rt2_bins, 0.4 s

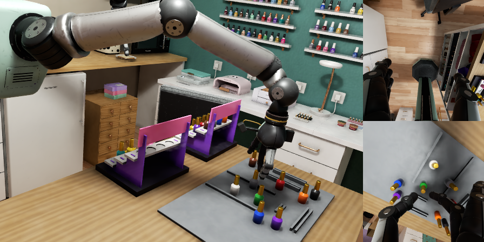R 413 -765 981, -2 1 -100, 83 56 -1, 23, tips 0 -21 145, 23 101 131, 0 19 146, -23 103 129. L 586 79 1158, 0 0 -100, 0 -100 0, 126, tips 0 76 145, 23 -74 147, 0 -74 147, -23 -74 147. Base. Camera -410 -1034 1397, 77 54 -34, 61 -78 14

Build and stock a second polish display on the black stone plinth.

0 131 121 117 127 127 127 209 128 128 128 128 128 128 128 128 128 128 128 128 128 128 128 128 128 128 0 128 128 128 128 128 128 128 128 128 128 128 128 128 128 128
